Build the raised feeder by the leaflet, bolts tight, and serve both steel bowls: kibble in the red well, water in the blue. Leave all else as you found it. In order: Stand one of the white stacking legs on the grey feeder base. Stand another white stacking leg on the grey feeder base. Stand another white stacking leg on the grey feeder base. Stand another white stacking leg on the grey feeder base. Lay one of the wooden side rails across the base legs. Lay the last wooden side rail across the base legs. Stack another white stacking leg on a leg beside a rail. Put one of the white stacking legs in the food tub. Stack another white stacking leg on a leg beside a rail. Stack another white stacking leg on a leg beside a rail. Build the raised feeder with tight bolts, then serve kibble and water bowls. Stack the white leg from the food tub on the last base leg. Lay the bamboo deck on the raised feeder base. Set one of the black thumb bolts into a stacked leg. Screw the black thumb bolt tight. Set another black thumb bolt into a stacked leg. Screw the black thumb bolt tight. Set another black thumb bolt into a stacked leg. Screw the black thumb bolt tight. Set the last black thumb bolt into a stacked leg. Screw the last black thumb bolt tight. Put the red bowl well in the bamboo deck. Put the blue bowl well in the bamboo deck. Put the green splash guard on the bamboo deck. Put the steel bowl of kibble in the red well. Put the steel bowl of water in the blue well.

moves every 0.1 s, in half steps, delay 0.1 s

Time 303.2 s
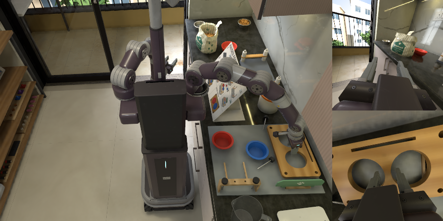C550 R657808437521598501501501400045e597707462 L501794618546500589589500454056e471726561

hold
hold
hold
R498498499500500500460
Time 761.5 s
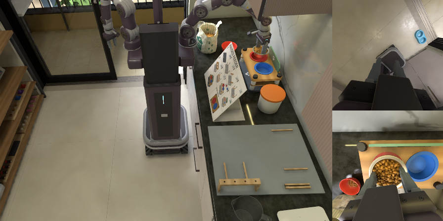C550 R646773605510599503521501402066e580683615 L388801666500600500575500567036e407679647

hold
hold
hold
hold
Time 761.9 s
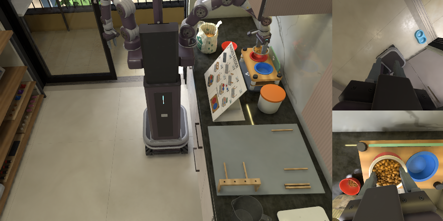C550 R646773605510599503521501402066e580683615 L388801666500600500575500567036e407679647

hold
hold
hold
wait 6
R496512503503500499500
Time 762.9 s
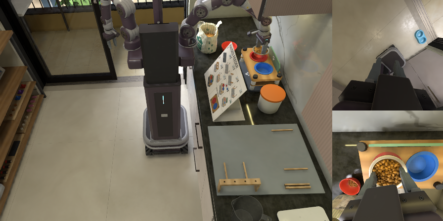C550 R646773605510599503521501402066e580683615 L388801666500600500575500567036e407679647

R496526505504500500500
R496530505
R497524501
R497520501500500500500
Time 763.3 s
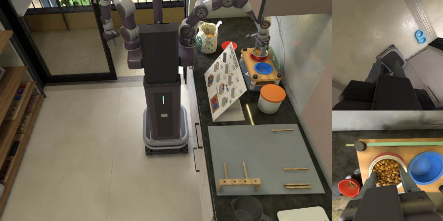C550 R646778606510599505521503402066e582685614 L388801666500600500575500567036e407679647

R497520501
R497520501
R500518500
R500510500
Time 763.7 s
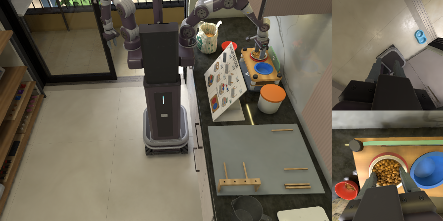C550 R646783606510599505520503402066e583687614 L388801666500600500575500567036e407679647

hold
hold
R497498501
hold
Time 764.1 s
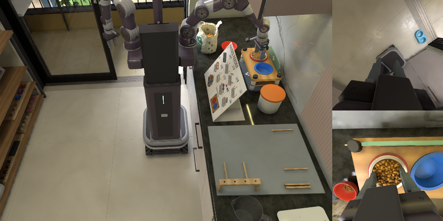C550 R646784606510599505520503402066e584688614 L388801666500600500575500567036e407679647

hold
hold
hold
hold
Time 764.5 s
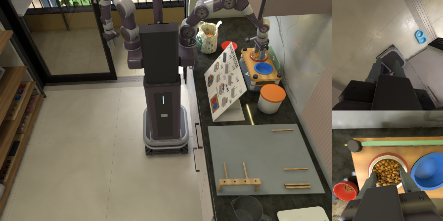C550 R646784606510599505520503402066e584688614 L388801666500600500575500567036e407679647

hold
hold
hold
hold
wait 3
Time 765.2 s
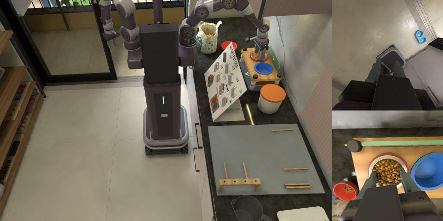C550 R646784606510599505520503402066e584688614 L388801666500600500575500567036e407679647

hold
hold
hold
hold
hold
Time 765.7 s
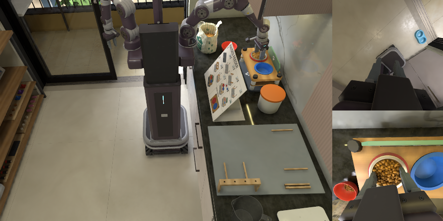C550 R646784606510599505520503402066e584688614 L388801666500600500575500567036e407679647

hold
hold
hold
hold
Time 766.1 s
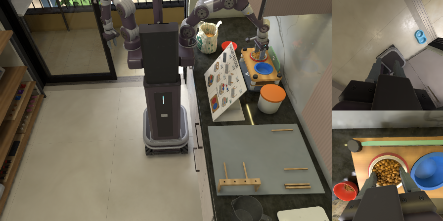C550 R646784606510599505520503402066e584688614 L388801666500600500575500567036e407679647

hold
hold
hold
hold
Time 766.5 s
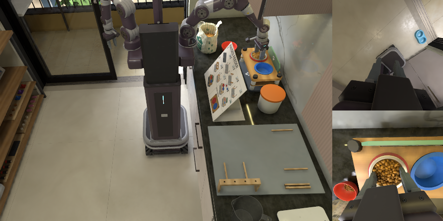C550 R646784606510599505520503402066e584688614 L388801666500600500575500567036e407679647

hold
hold
hold
hold
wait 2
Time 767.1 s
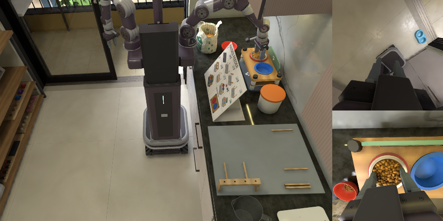C550 R646784606510599505520503402066e584688614 L388801666500600500575500567036e407679647

hold
hold
hold
hold
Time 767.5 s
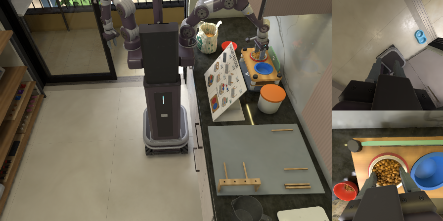C550 R646784606510599505520503402066e584688614 L388801666500600500575500567036e407679647

hold
hold
hold
R497498501500500500490
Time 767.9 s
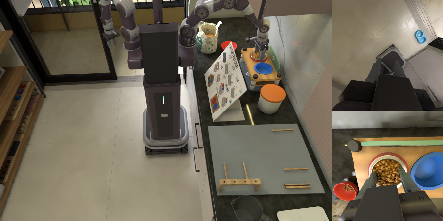C550 R646784606510599505520503402066e584688614 L388801666500600500575500567036e407679647

R497498501500500500490
R497500501500500500494
hold
hold
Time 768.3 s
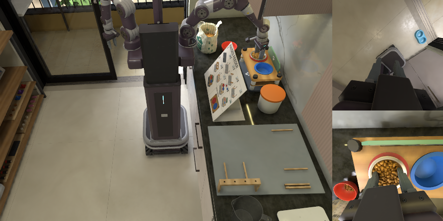C550 R646784606510599505520503402050e584687614 L388801666500600500575500567036e407679647

hold
R500496500
R498478499
R496456498
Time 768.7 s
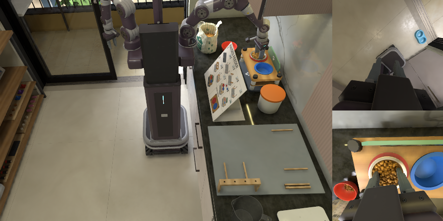C550 R646784606510599505520503402050e584688614 L388801666500600500575500567036e407679647

R497446521500498500500
R501450549500494500500
R508470581500490500500
R515492603500488500500
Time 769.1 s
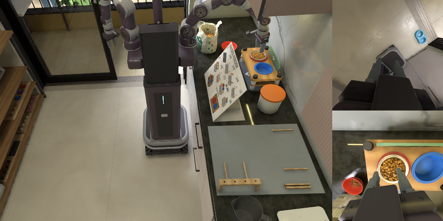C550 R646774612510599505523503403050e580683616 L388801666500600500575500567036e407679647

R517506612500486500500
R517508614500486500500
R506508613501486498500
R494506615501486498500
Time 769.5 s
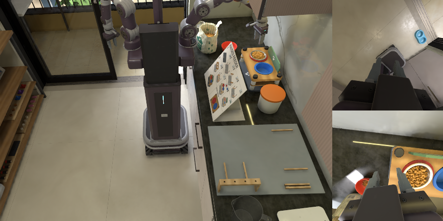C550 R649775636509599505533502405050e583684627 L388801666500600500575500567036e407679647

R476504611503488499500
R461502605503490499500
R449500602500488500500
R441498600500488500500
